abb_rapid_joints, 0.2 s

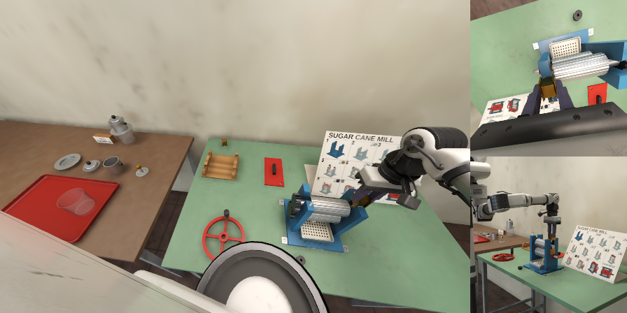R joints 97 103 -83 114 -75 91 7, 585 -267 233, -1 0 -100, -20 98 0, 29. Torso joints 676. Base. Camera 245 25 667, 64 22 -73, 32 -95 0
MoveAbsJ [96.5,103.0,-82.8,114.4,-75.0,91.2,7.5], vmax, fine, tool0;
g_MoveTo 28.6;
Set_torso [675.8];
Set_base [0.0,0.0,0.0];

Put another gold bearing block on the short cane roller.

MoveAbsJ [96.5,101.6,-84.6,115.2,-77.0,90.0,7.9], vmax, fine, tool0;
g_MoveTo 0.1;
Set_torso [677.1];
Set_base [0.1,-0.2,0.0];
